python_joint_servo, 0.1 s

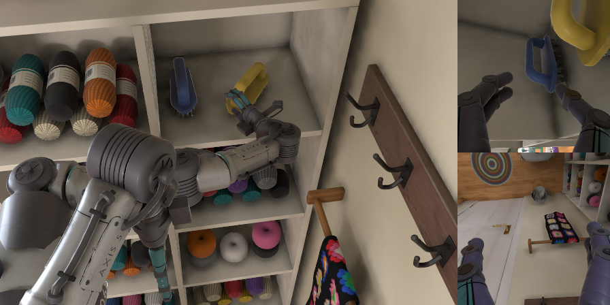R joints 161 15 67 70 -28 -112 -36, 235 -70 292, 6 0 -100, 0 100 0, 83, tips 0 -50 96, 8 49 97, -8 49 97. L joints 96 -12 -69 41 -11 -89 107, 393 386 97, -43 89 -15, 19 -7 -98, 36, tips 0 24 96, 8 -23 97, -8 -23 97. Torso joints 809. Camera 269 -363 798, 10 65 -75, 99 -15 0
right.servo_j([2.815, 0.261, 1.176, 1.230, -0.494, -1.947, -0.622])
right.gripper.move(0.083)
right.move_thumb(0.000, -0.050, 0.096)
right.move_index(0.008, 0.049, 0.097)
right.move_middle(-0.008, 0.049, 0.097)
left.servo_j([1.674, -0.209, -1.198, 0.710, -0.189, -1.546, 1.861])
left.gripper.move(0.036)
left.move_thumb(0.000, 0.024, 0.096)
left.move_index(0.008, -0.023, 0.097)
left.move_middle(-0.008, -0.023, 0.097)
torso.move(0.809)

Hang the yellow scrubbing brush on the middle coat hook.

left.servo_j([1.669, -0.209, -1.201, 0.692, -0.214, -1.391, 1.843])
